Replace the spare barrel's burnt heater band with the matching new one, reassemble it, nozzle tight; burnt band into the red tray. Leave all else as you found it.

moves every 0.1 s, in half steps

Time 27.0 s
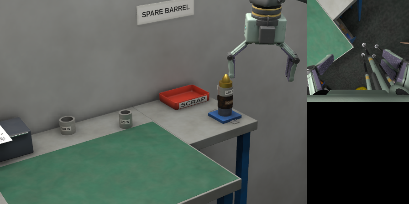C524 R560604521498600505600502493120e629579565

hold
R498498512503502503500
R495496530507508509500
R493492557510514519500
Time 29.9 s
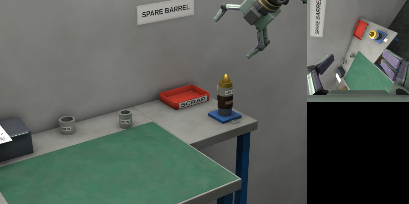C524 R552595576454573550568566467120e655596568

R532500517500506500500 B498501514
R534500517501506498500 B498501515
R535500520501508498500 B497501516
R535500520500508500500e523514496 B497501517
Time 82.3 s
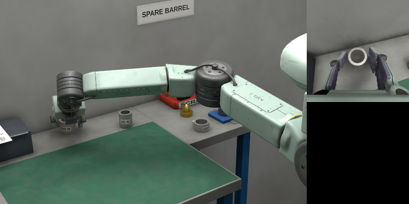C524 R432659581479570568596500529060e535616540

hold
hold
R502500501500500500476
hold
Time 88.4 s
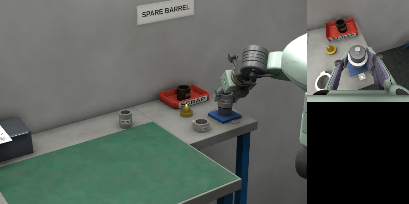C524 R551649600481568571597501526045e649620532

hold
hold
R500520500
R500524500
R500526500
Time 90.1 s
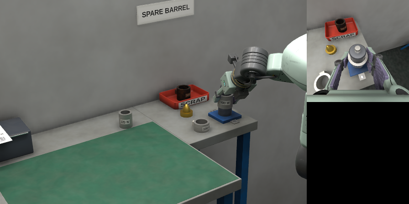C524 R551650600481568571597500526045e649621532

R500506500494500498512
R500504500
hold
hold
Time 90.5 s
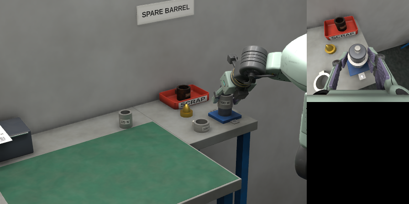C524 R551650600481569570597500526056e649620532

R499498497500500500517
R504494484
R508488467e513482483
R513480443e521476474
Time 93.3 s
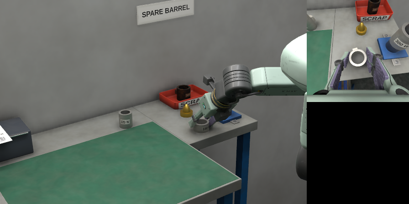C524 R531659579470573562590501544045e640621539

hold
hold
hold
hold
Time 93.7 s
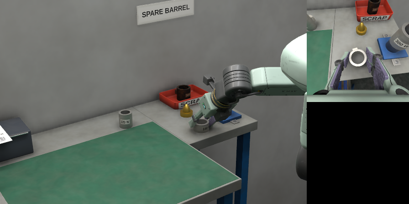C524 R531659579470573562590501544044e640621539

hold
R500482500
R500460500
R500436500500502500500
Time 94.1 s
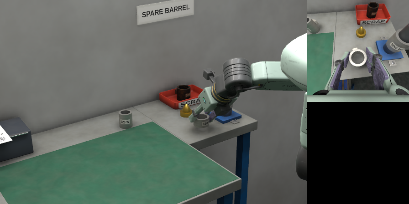C524 R531654579470573562590501544044e640619539

R499416502500504500500
R504402506501504498500
R511402511500504500500
R527414525500508500500
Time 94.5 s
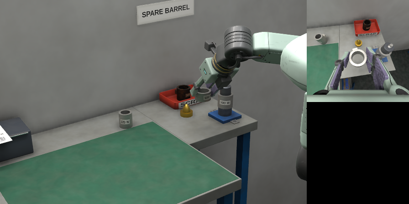C524 R533633581472573562591501540044e638609538

R543428544502512501500
R558454561502516501500
R568480569500518500500
R564498563500516500500
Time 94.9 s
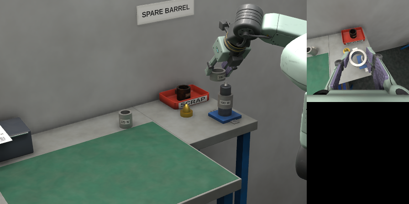C524 R546624594480573565596501529044e642606534

R553508552502512501500
R529520530503506499500
R511528511
R502518501
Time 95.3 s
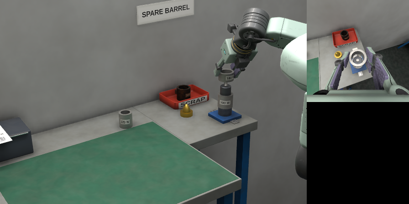C524 R552629600483572567597500526044e645609533

hold
hold
hold
R500512500
R498524499
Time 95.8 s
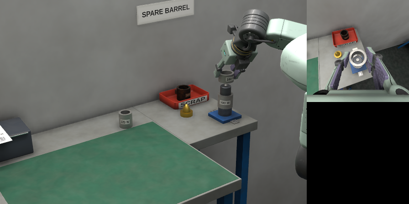C524 R551630600483573567597500526044e645610533

R500526500
R500522500
R500526500
R500532500
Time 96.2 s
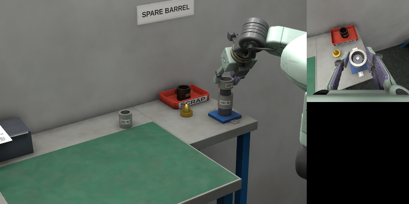C524 R551635600482572567597500526044e646612533

R500536500
R500538500
R500538500
R500534500
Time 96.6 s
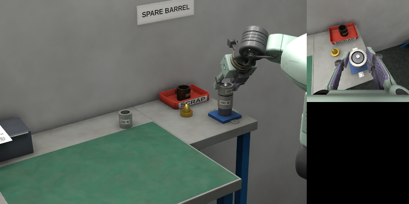C524 R551639600482571568597500526044e647615533

hold
R500524500
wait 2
R500514500
R500506500496500499512
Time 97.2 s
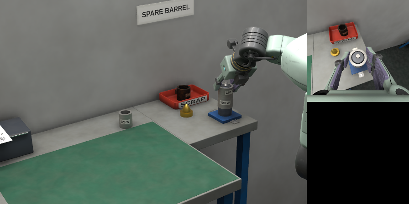C524 R551640600482571568597500526044e647615533

R500504500496500499500
hold
hold
R500494500498500499517
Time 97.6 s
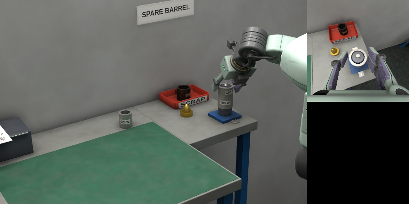C524 R551640600482573567597500526058e647615533

R500482494496494499500
R501468485494484498500
R494460483490468494500
R484460485485454488500
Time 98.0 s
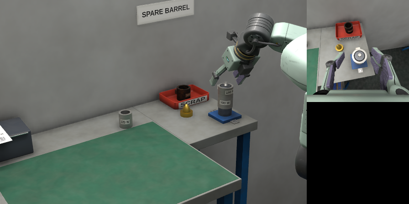C524 R551634597476576560593499538073e647613532

R472480496483442483500
R464502505484436479500
R457518511485434477500
R456522513483434476500
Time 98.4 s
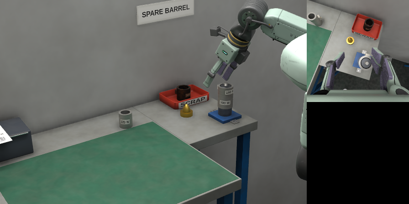C524 R542634598466588533560494580073e640613538

R458520514484434475500
R461520513486432475500
R463522512485434477500
R465524512488434476488
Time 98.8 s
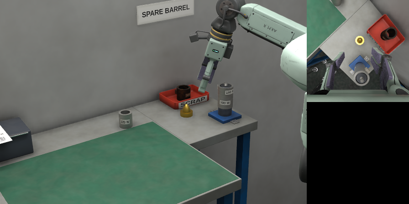C524 R534638601473596505512498599073e622612548

R460530515495434474500
R455538517504436474500
R457542518507436475500
R465542514509442478500
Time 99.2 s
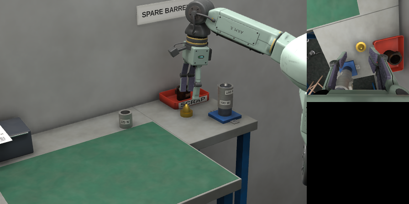C524 R525646604492600497464499593061e601611554

R477530510507456481500e455480500
R484520507505470487500
R494508504504486495500
hold
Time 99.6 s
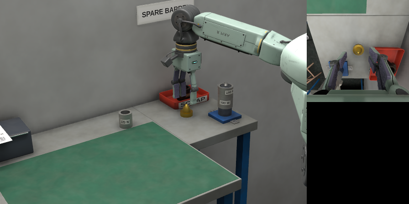C524 R522650605500600500447500585061e594608554

hold
hold
R500506500500492500500
R499512502500480500500
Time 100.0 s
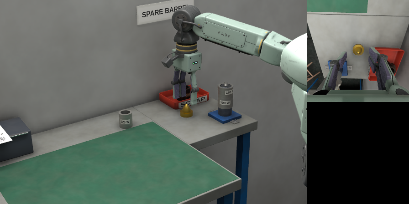C524 R522651605500600500445500584061e594609554

R499520502500468500500
R500526500500462500491
R502532501500470500500
R502536501500480500500
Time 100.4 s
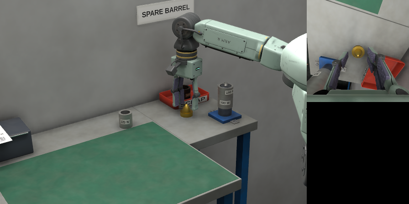C524 R522657606500600500426500567052e595612555

R500534500
R500528500500498500476
R500514500
hold
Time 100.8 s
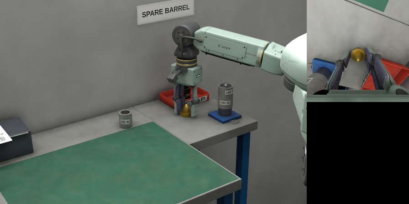C524 R522662606500600500424500565042e596615555

hold
hold
hold
hold
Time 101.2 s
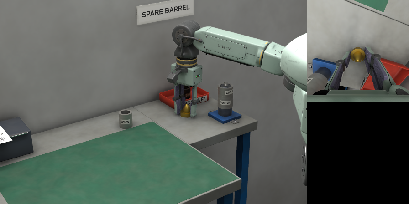C524 R522662606500600500424500565039e596615555

hold
hold
hold
R500482500500496500500
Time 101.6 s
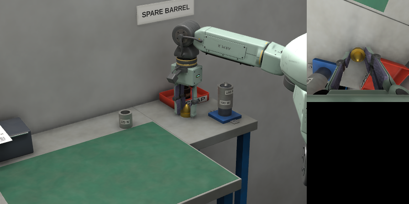C524 R522662606500600500424500565039e596615555

R500462500500492500500
R500434500500486500500
R500414500500482500500
R505402498500478500500
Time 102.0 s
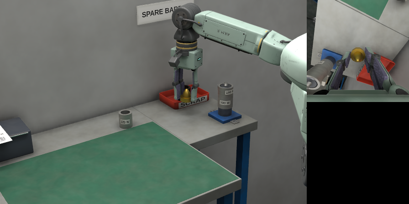C524 R522649606500600500418500557039e593608554

R511402498500476500500
R525418497501466498500
R537436493501454498500
R546456492500444500500
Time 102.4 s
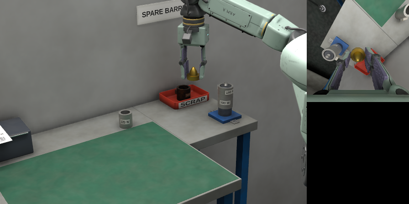C524 R528630605500600500404500529039e594600552

R549474491500440500500
R554486488500436500500
R558492488500438500500e554488487
R563496488498436499500e558488482
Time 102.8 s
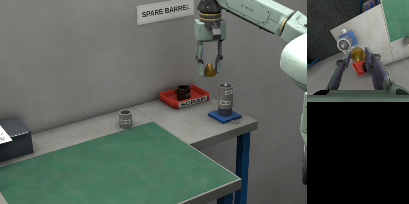C524 R541627602500600501402500480039e605598549

R563496488498438499500e555500485
R550502492500448500500e545510489
R539510494500460500500e535512492
R519520495498478499500
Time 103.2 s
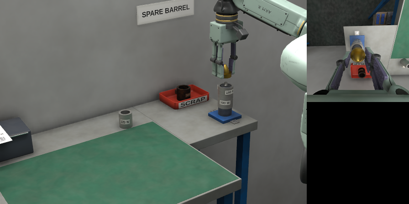C524 R551628600500600500415500447039e616600547

R507524498
R502518501
hold
hold
hold
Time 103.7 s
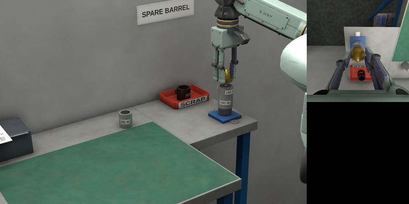C524 R551631600500600500416500446039e617602547

R500502500500488500500
R500506500502478501500
R500508500502482501500
R502508501500490500500
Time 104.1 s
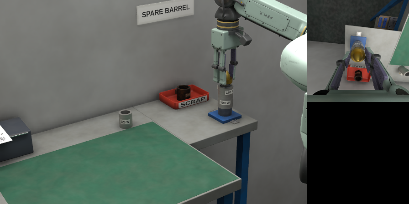C524 R551632600500600500421500438039e618603547

R500510500
R500510500500508500500
R500504500500550500500
R500502500500592500500
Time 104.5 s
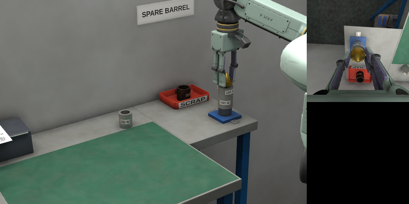C524 R551634600500600500414500450039e618603547

R500502500500610500500
R500502500500616500500
R500502500500616500500
R500502500500616500500
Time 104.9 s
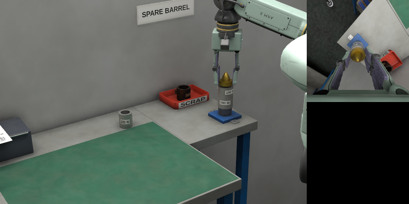C524 R551634600500600500406500533039e618599546

R500502500500614500500
R500502500500616500500
R500502500500616500500
R500502500500616500500
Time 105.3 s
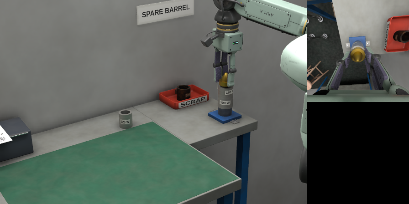C524 R551634600500600500465500594039e618595544

R500502500500616500500
R500502500500614500500
R500502500500616500500e501494496
R500502500500616500500
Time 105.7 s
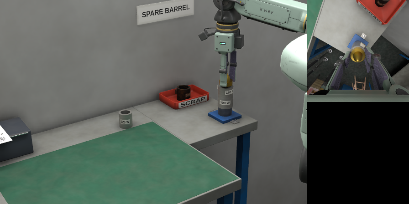C524 R551634600500600500541500591039e618591542

R500502500500616500500e504506501
R500502500500616500500
R501502498500616500500e503500499
R501502498500616500500e502504501
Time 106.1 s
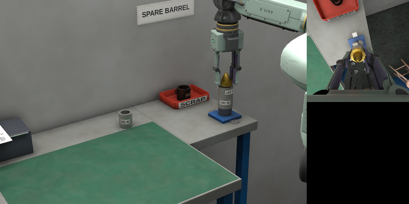C524 R551634600500600500599500516039e618591542

R500502500500616500500
R500502500500616500500e504506500
R500502500500616500500
R500502500500614500500e504508501
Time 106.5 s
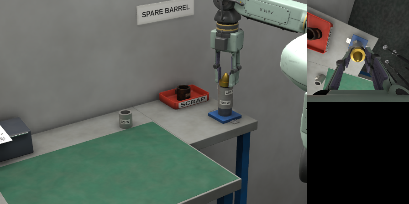C524 R551635600500600500575500434039e618590542

R500502500500618500500
R500502500500618500500e500490494
R500502500500616500500
R500502500500608500500
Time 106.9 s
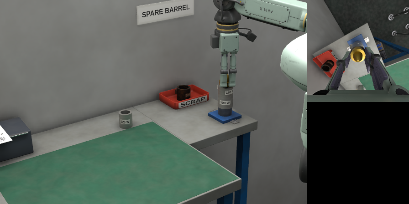C524 R551635600500600500508500400039e618589541

R500502500500568500500
R500502500500526500500
hold
hold
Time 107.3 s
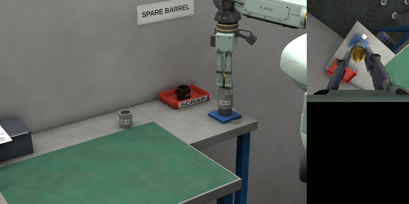C524 R551635600500600500466500406039e617586540

R500500500500500500500
hold
hold
hold
R500500500500500500500
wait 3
R500500500500500500510
hold
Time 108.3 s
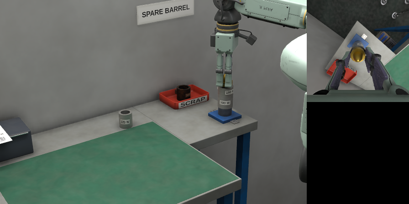C524 R551635600500600500466500406043e617586540

hold
hold
hold
R500500500500466500500e508528512
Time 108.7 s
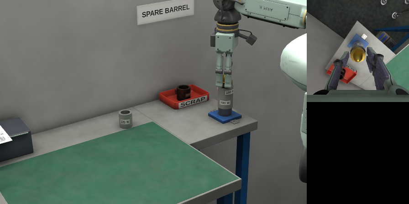C524 R551634600500600500469500405049e617586540

R500502500500418500500
R500504500500392500500
R500500500500386500500e504530512
R500500500500386500500
